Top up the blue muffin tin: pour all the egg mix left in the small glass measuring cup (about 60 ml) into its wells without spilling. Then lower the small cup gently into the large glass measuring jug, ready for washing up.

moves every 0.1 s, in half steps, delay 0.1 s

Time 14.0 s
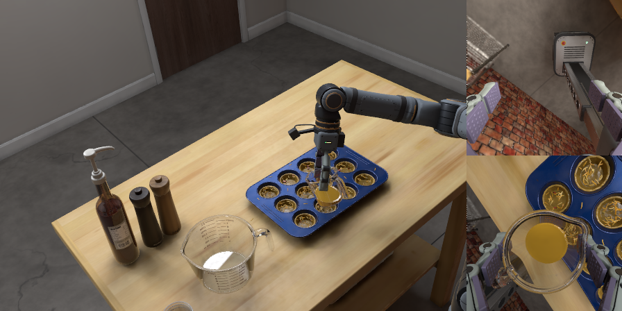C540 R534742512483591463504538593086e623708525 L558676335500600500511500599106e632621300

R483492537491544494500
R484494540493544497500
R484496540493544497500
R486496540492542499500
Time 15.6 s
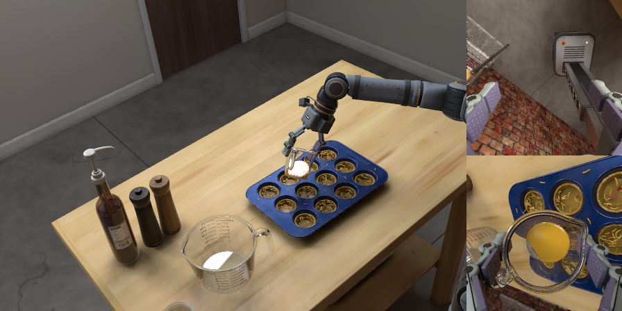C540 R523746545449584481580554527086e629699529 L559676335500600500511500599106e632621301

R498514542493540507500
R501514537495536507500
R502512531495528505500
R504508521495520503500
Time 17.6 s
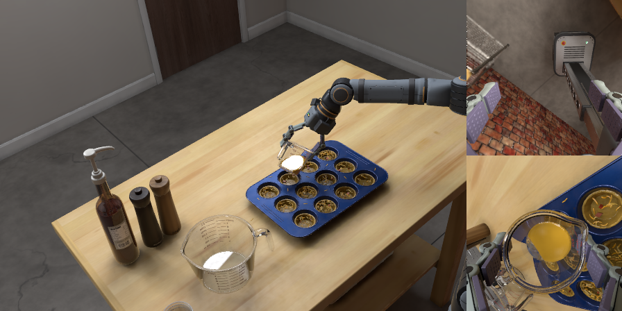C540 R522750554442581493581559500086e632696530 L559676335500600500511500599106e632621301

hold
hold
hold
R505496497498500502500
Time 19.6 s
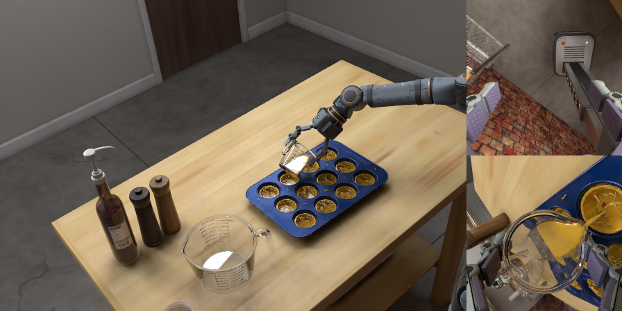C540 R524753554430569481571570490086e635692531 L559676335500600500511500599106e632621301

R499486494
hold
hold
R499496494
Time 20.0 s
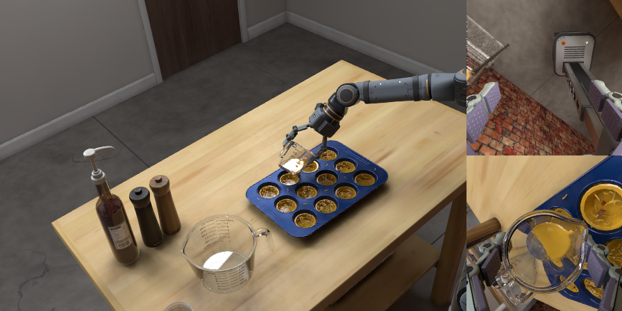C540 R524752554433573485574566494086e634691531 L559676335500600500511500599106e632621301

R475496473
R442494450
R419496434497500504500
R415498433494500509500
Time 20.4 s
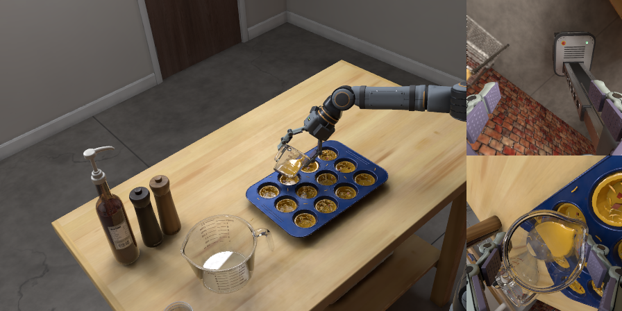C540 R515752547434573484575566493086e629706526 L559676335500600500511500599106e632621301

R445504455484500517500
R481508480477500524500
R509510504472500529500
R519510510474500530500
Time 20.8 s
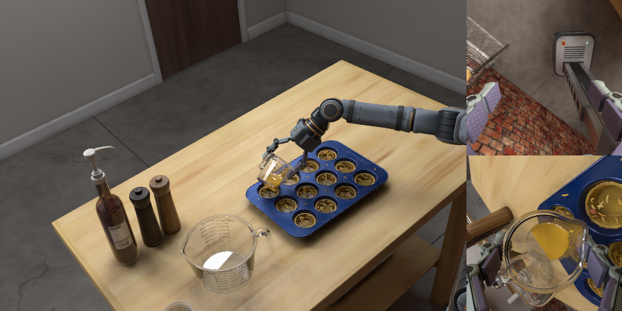C540 R508754542425562476566574485086e625713522 L558677335500600500511500599106e632621300

R515506509482500521500
R506504503
hold
hold
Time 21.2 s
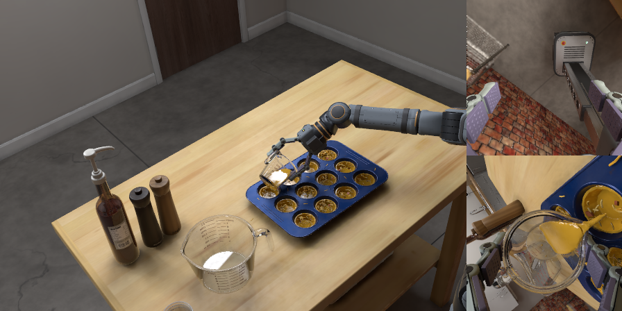C540 R509755543420552471559578479086e626714522 L559676335500600500511500599106e632621301

hold
R505492497502500498500
R501486494510500488500
R498482491520500479500
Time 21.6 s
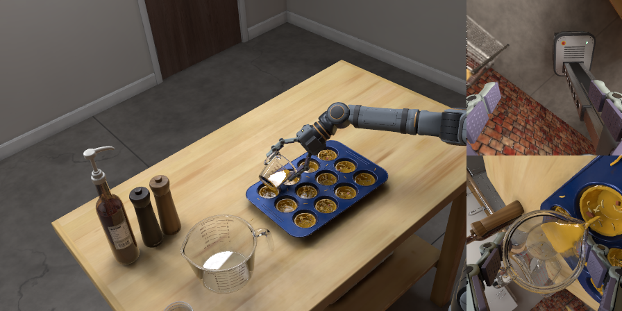C540 R509755543421555472561577481086e626714522 L559676335500600500511500599106e632621301

R494478491523500476500
R496482491520500481500
R499486494512500490500
R503492496
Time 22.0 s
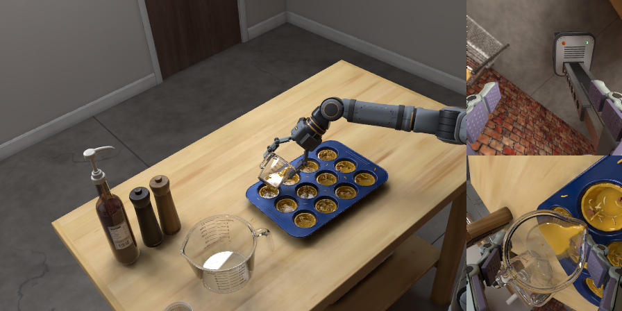C540 R508753542430568481571570490086e624713522 L558677335500600500511500599106e632621301

hold
hold
hold
hold
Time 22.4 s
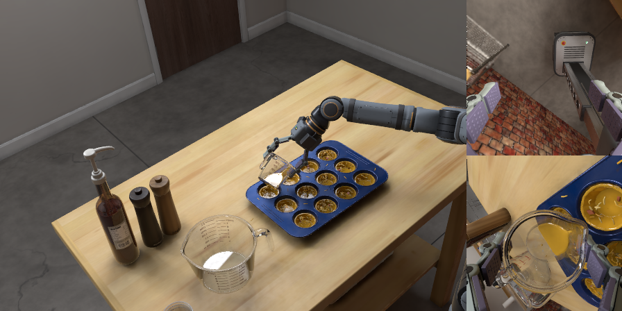C540 R508752542430568481571570491086e624713522 L559676335500600500511500599106e632621300

hold
hold
hold
R472494474
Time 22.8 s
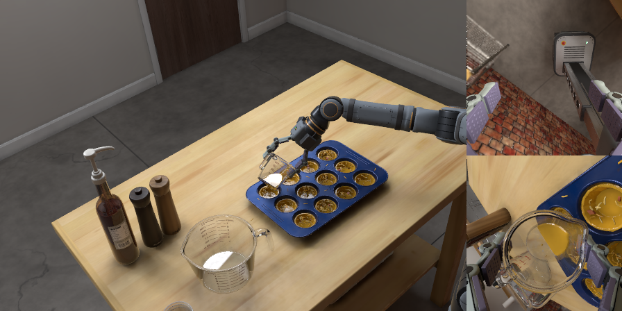C540 R508753542430568481571570491086e624713522 L558676335500600500511500599106e632621301

R440496450
R415496431495500503500
R417498431493500507500
R448504453485500515500
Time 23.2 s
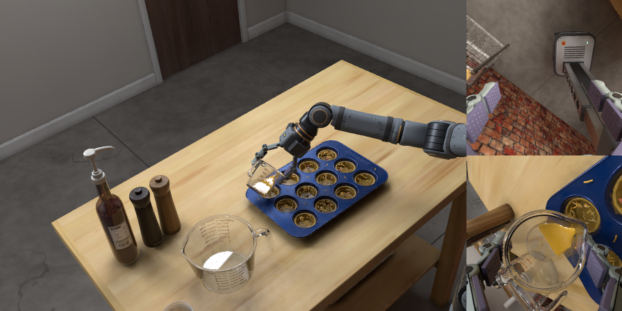C540 R495753532429567479570571489086e611721514 L558677335500600500511500599106e632621301

R483508481477500524500
R509506504472500531500
R518500514472502531500
R512498510482502521500
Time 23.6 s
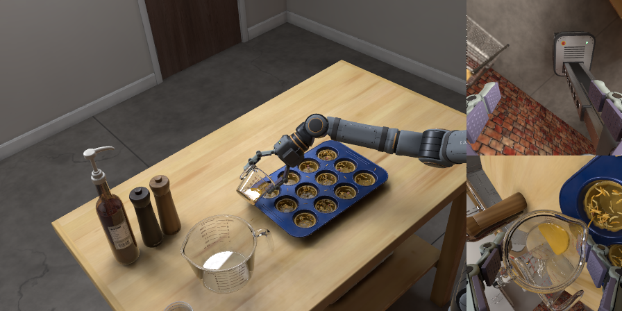C540 R493754531419550470557579478086e613723513 L559676335500600500511500599106e633621300

hold
hold
hold
hold
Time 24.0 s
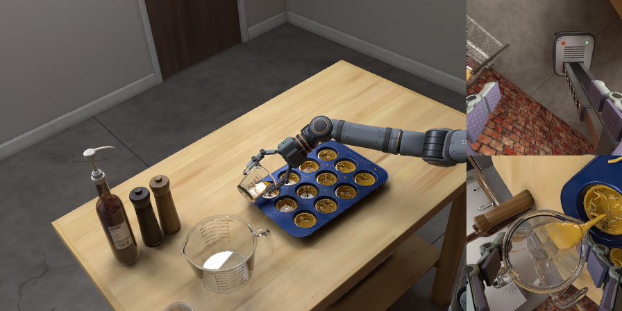C540 R493755531417547469554580475086e614723513 L558677335500600500511500599106e632621301

R504494499500500498500
R501494496510500490500
R496494491520500479500
R492488486528500471500
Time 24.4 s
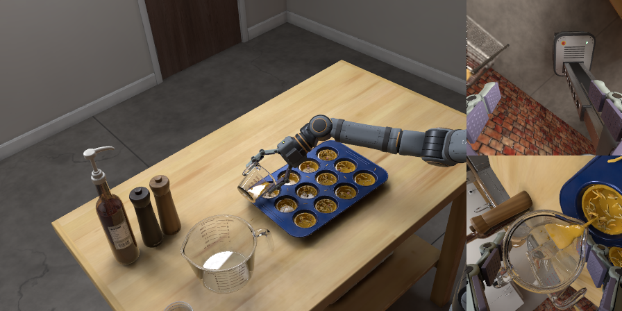C540 R493755531420554472560578479086e613723513 L559676335500600500511500599106e633621301

R492480488528500471500
R495480493520500479500
R501486496510500492500
R504494499502500498500
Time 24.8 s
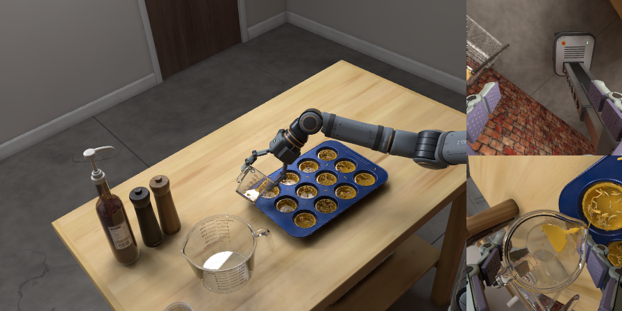C540 R492753529430568480571570490086e607723511 L558677335500600500511500599106e632621301

R509494496
R526494470
R548496440500500502500
R566500419495500507500
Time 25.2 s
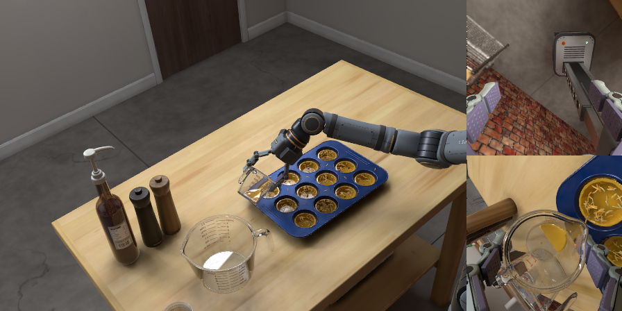C540 R495753525429568481570570490086e613723512 L558677335500600500511500599106e632621300

R571504418485498515500
R554508443478496520500
R531512475473498523500
R514506503473498525500
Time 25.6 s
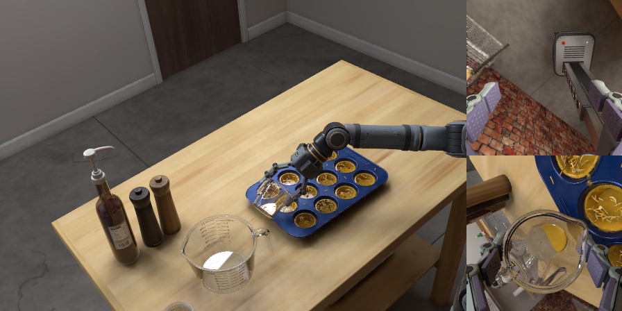C540 R505754514422557473562576482086e630720518 L559676335500600500511500599106e632621300

R510500512475500526500
R512490512475500526500
R514488511477502526500
R515488509477502524500
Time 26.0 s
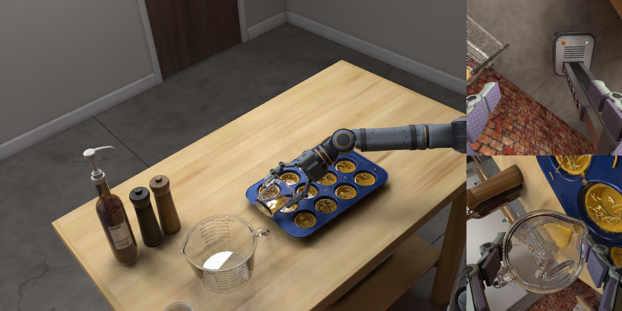C540 R506754516415539465549581469086e634719519 L558677335500600500511500599106e632621301

R513490507482502521500
R511492506483500517500
R509494506484500517500
R509494508483500517500
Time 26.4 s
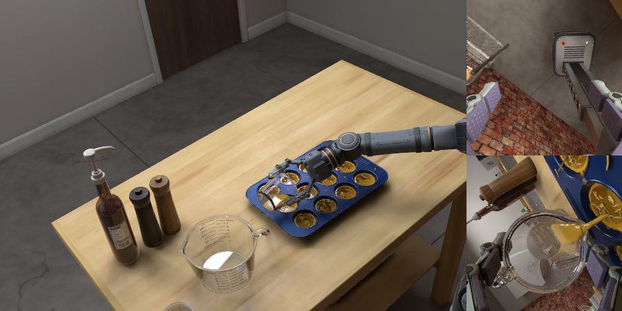C540 R508753518411524462539583460086e636720518 L559676335500600500511500599106e632621301

R511494506483500517500
R511492506484500517500
R509492504484500517500
hold
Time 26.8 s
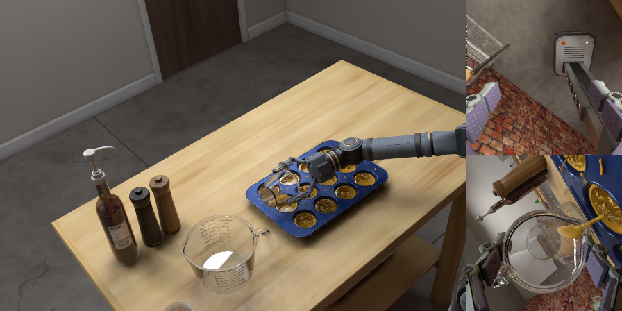C540 R510753519409510461530582452086e635723516 L559676335500600500511500599106e632621301

hold
hold
hold
hold
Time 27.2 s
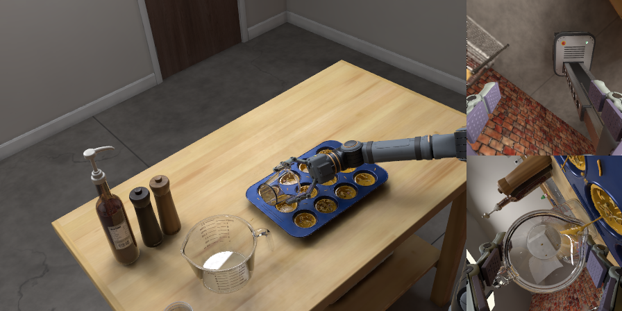C540 R510753520408508461529582450086e635724515 L558676335500600500511500599106e632621301

hold
hold
hold
hold
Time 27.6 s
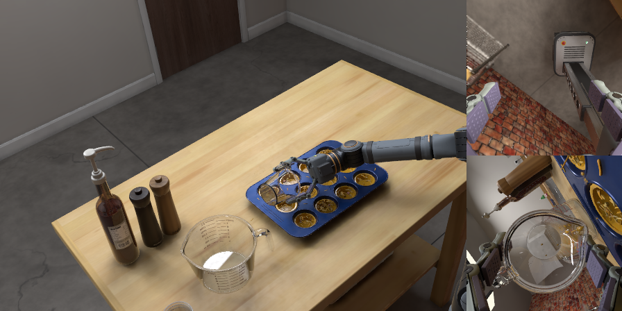C540 R510753520408508461529582450086e635724515 L559676335500600500511500599106e632621301

hold
hold
R501498496505500497500
R500498492510500490500
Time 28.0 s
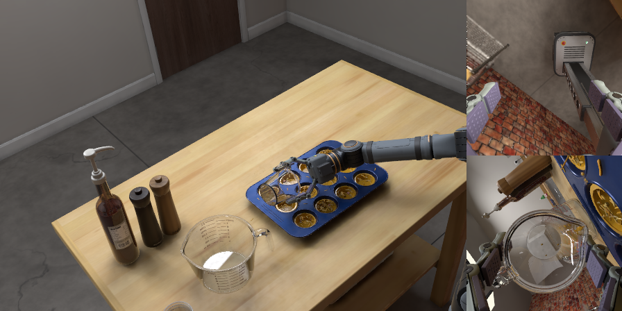C540 R510753520409509461529582450086e635724515 L559676335500600500511500599106e632621301

R494498489518500481500
R492498486521500477500
R490500486523500476500
R492500488523500478500
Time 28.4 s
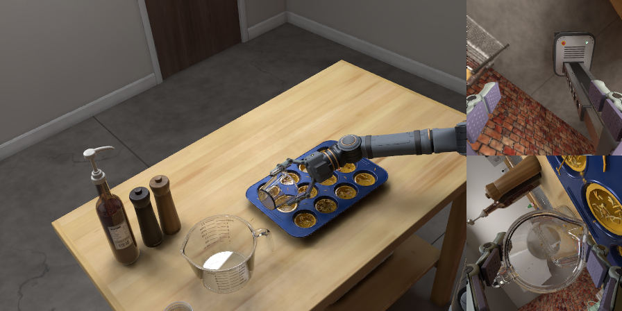C540 R508753518411526463541583461086e635720518 L559676335500600500511500599106e632621301

R492500488522500480500
R492500488520500479500
R492500488520500479500
R494502491521500477500
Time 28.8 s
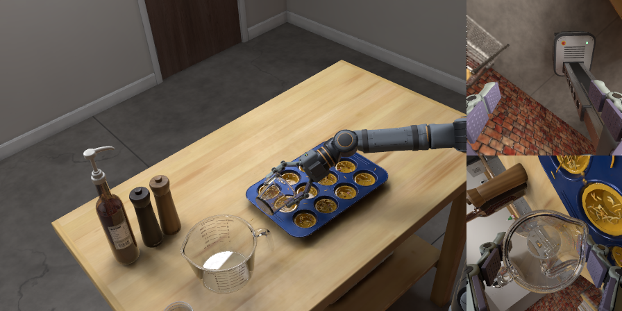C540 R506754516416543468552581472086e633719519 L559676335500600500511500599106e632621301

R494498491523500476500
R494490489525498474500
R488472488527494475500
R485456485527490475500
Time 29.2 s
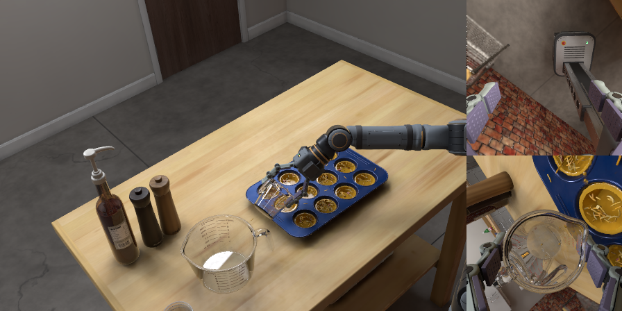C540 R504753514425561475565574486086e628721517 L559676335500600500511500599106e632621301

R477442479525484476500
R472436474525478478500
R467432471526474481500
R463434469526472482500
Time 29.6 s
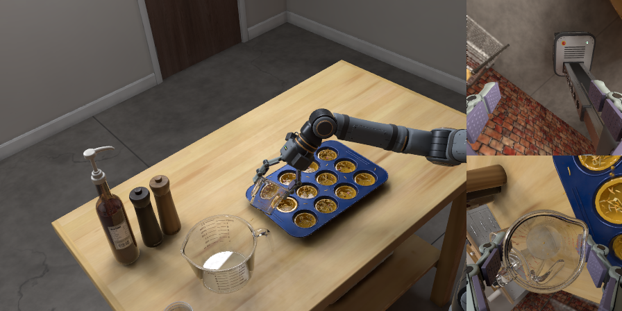C540 R499743510439576478577564507086e611724511 L559676335500600500511500599106e632621301

R462436464528472483500
R462440462527470485500
R463444460527470485500
R460448462527470487500
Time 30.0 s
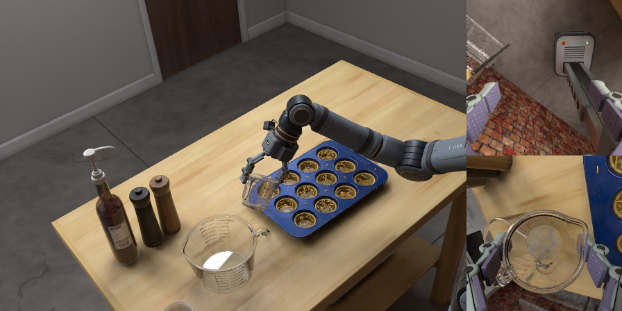C540 R492733504451586482580552531086e590722499 L558677335500600500511500599106e633621301

R459454460527470489500
R459458460528468491500
R459466458528468493500
R459470458530468493500
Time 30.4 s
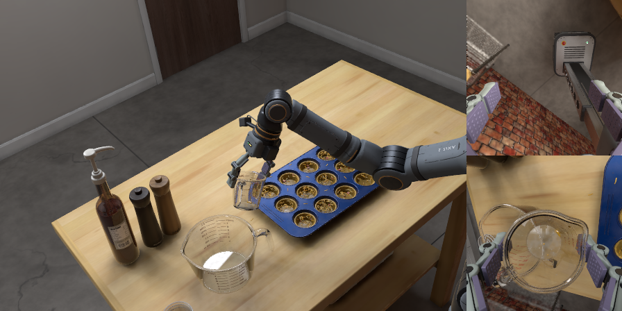C540 R484725497461591490574538555086e575715487 L558677335500600500511500599106e633621300

R460478456529468495500
R460482454529468497500
R458488451529468499500
R456494451529468499500
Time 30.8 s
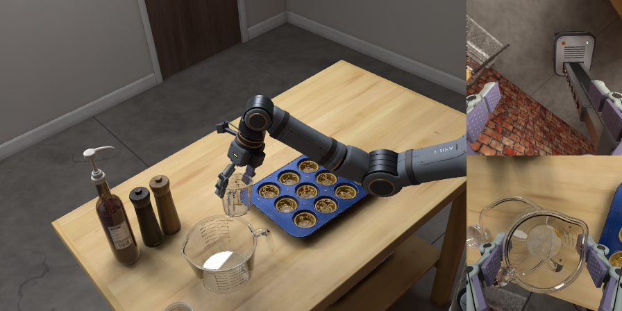C540 R476723489465594500562523575086e566708476 L558677335500600500511500599106e633621300

R457500447528468501500
R458504445528468503500
R458508443526470505500
R462510444524472504500
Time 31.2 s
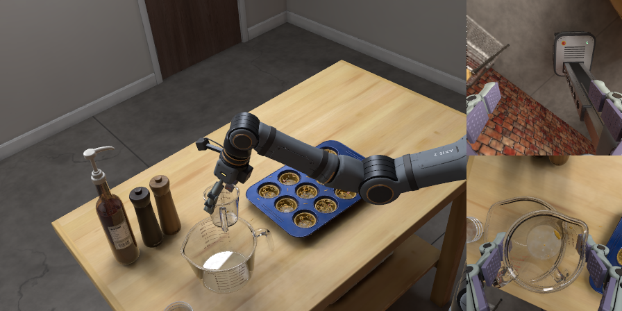C540 R467724479464593510545508589086e562703465 L558677335500600500511500599106e633621300

R471508452518478503500
R479504461513484505500
R490502480
R498498491502496502500
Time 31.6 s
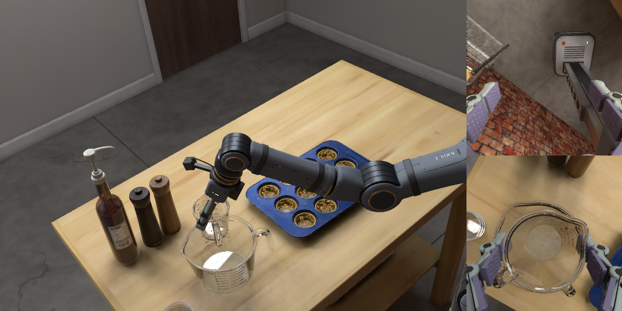C540 R462725471461591515535500594086e561702459 L558677335500600500511500599106e633621300

hold
R504496503
hold
hold
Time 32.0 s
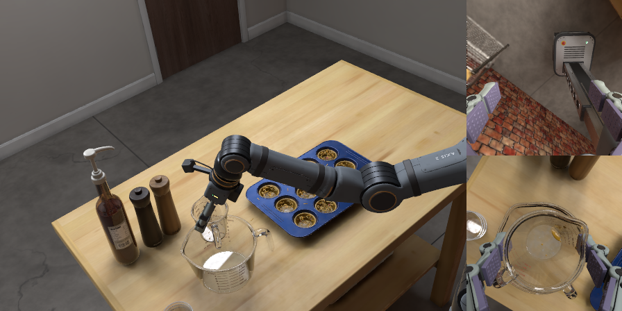C540 R462725471460591515534500594086e561702459 L558677335500600500511500599106e633621300

hold
hold
hold
hold
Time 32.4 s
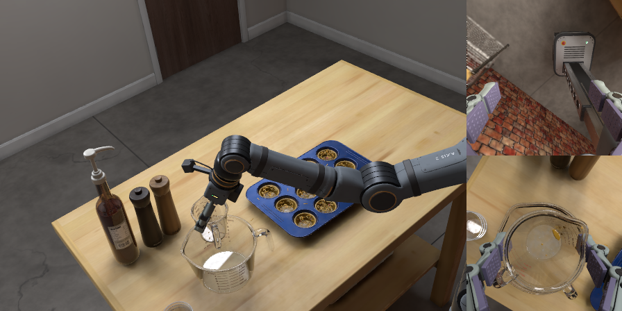C540 R462725471460591515535500594086e561702459 L558677335500600500511500599106e633621300

hold
hold
hold
hold
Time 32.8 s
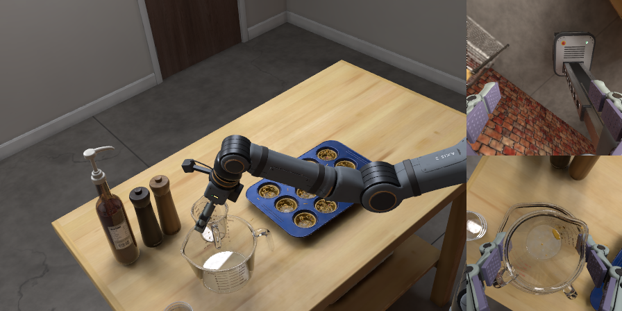C540 R462725471460591515535500594086e561702459 L558677335500600500511500599106e633621300

R504518501
R504544499
R506576499
R504592499
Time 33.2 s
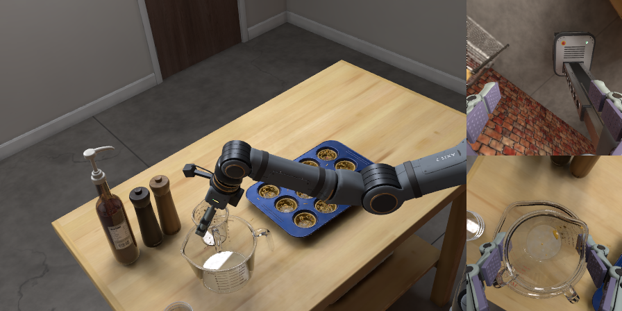C540 R462733471460591515535500594086e563705459 L558677335500600500511500599106e633621300

R504600501
R504598501
R506582503
R506566501
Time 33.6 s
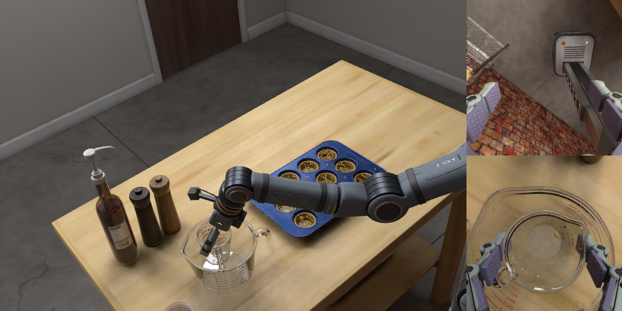C540 R462751471460591515535500594086e565711459 L558677335500600500511500599106e633621300

R506544501
R504530501
R504516501
R504510501
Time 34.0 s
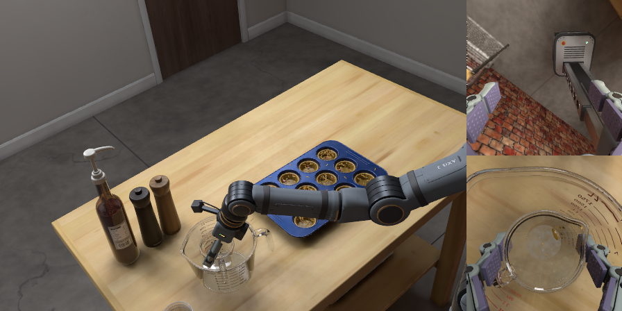C540 R462759471460591515535500594086e566712459 L558677335500600500511500599106e633621300

R504506501
R504504501
hold
hold
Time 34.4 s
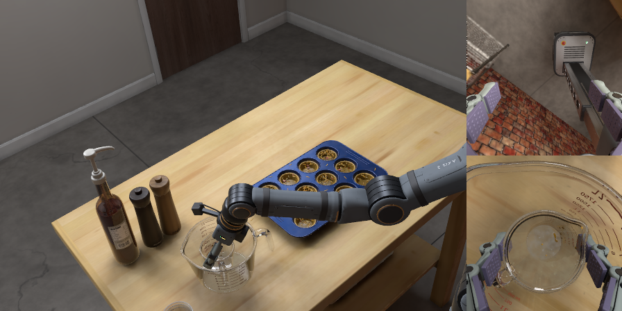C540 R462760471460591514535500594086e566712459 L559677335500600500511500599106e633621300

hold
R504500501500500500511
hold
hold
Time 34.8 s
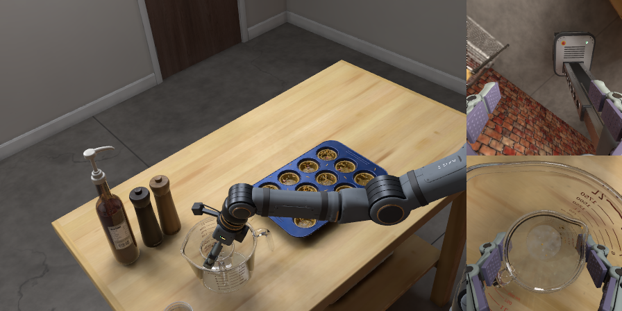C540 R462760471460591515535500594088e566712459 L559677335500600500511500599106e633621300

hold
hold
R504488501
R504476501
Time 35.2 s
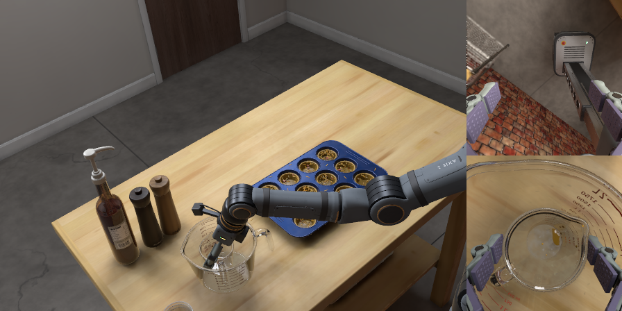C540 R462760471460591515535500594097e566712459 L558677335500600500511500599106e633621300

R504454501
R504436501
R502414500
R504400501500500500509
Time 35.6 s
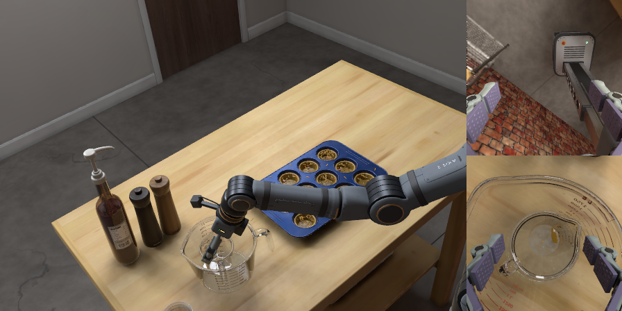C540 R462750471460591515535500594097e565711459 L558677335500600500511500599106e633621300

R517394497
R534396490
R556408482
R574422475
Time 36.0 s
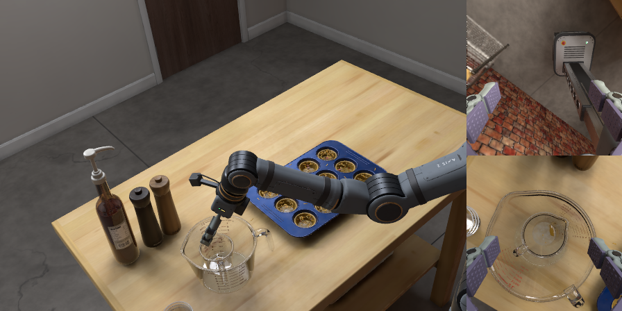C540 R467731469460590515534500594106e565711458 L558677335500600500511500599106e633621300

R583440471
R583454471
R572468475
R559480481
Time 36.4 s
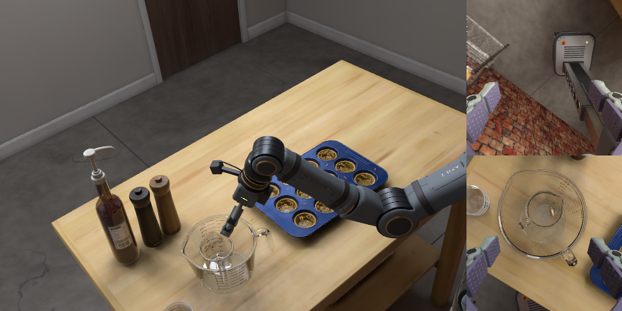C540 R481721464459590515534500594106e570718452 L559677335500600500511500599106e633621300

R537490489
hold
hold
hold
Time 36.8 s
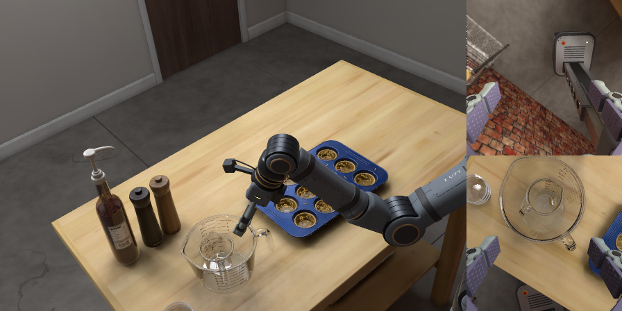C540 R485720462460590515535500594106e572720450 L559677335500600500511500599106e632621300

hold
R504498501
hold
hold
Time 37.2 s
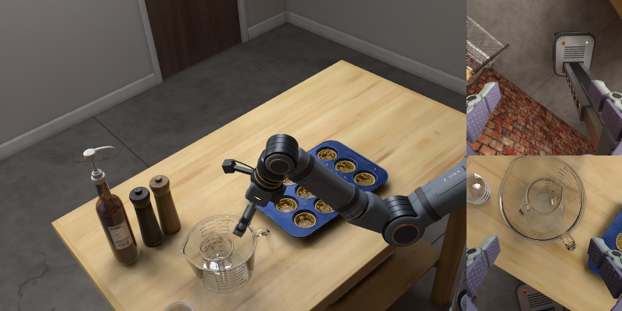C540 R486720462460591515535500594106e571720450 L559677335500600500511500599106e633621300

hold
hold
hold
hold
